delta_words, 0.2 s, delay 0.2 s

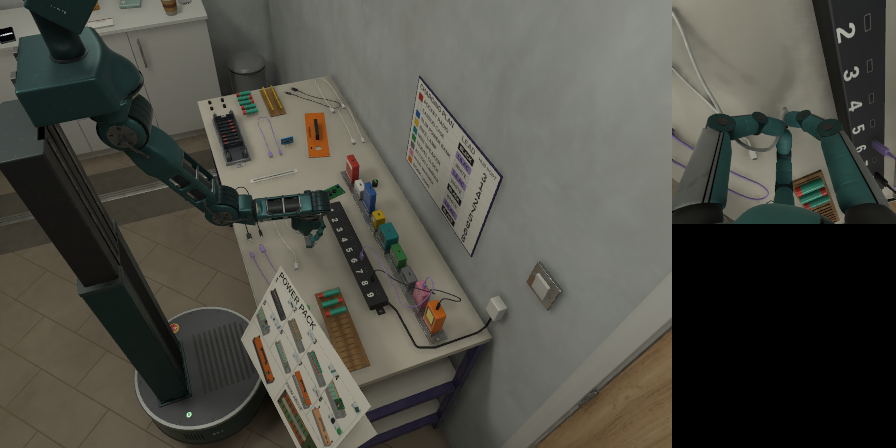R -62 1247 974, 15 98 8, 84 -9 -54, 1, tips 0 -9 136, 8 5 153, -7 4 137. Base. Camera 1298, 1 77 64, 100 -1 0

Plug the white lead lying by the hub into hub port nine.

R right 3 up 1 ccw 1 tipright 1 close 1t500512491i491495495m516491485 B500500500
